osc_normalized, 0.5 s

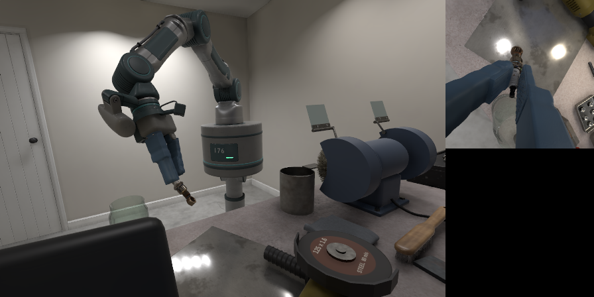R 758 79 177, 17 41 -90, 99 -3 17, 11. Camera 1130 323 314, -93 -31 -19, -31 95 -6

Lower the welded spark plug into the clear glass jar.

[0.124, -0.232, 0.151, -0.450, 0.047, 0.327, 1.00]
